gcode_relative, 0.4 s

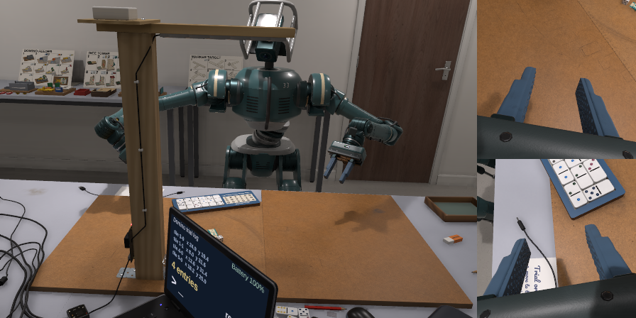R 436 -408 117, -6 69 -72, 100 9 0, 60. L 523 207 155, 60 -47 -65, -62 -78 0, 44. Base. Camera 1676 -83 646, -93 -2 -36, -3 100 3

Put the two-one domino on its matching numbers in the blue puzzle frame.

T1 G91 G1 X-21.7 Y-90.0 Z22.4 A3.1 B0.1 C-11.1 S59.5
